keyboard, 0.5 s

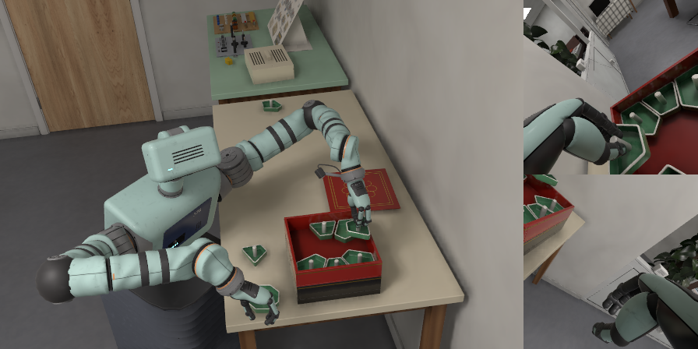R -74 946 802, 0 100 0, 98 0 -20, 22, tips 13 22 104, 17 56 105, 4 56 105. L 189 953 1115, 0 100 0, -41 0 91, 5, tips 13 -29 105, 19 -46 106, 4 -46 105. Base. Camera 1924, -4 57 82, 100 7 0

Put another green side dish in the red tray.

R> x1 L> d1 f5 w1 q5 j1 x5
